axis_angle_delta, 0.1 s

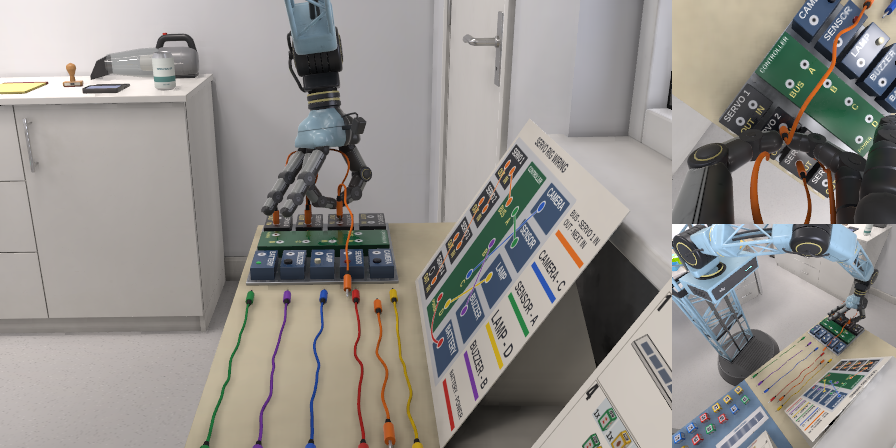R 742 322 60, 3 -24 -97, -96 -27 4, 3, tips 0 -14 158, 30 123 159, 0 12 162, -30 126 156. Base. Camera 339 -862 463, 30 89 -33, 95 -33 -2

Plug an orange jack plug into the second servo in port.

position: 0.0 0.0 -0.8; rotation: 0.02 0.99 -0.11 0.2; gripper: 0.0; thumb: 0.0 1.7 -1.2; index: 0.0 0.3 -0.3; middle: 0.0 -2.9 -2.2; ring: 0.0 0.0 0.0
base: 0.0 0.0 0.0
